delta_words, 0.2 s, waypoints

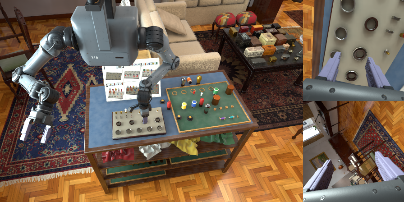R -525 825 496, -22 47 -85, 38 85 37, 94. L -45 1111 833, -1 100 0, -24 0 97, 58. Base. Camera 2030, 0 75 66, 100 0 0

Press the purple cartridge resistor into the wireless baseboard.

R right 0 tipaway 0 L right 48 down 3 near 23 ccw 9 B500500500
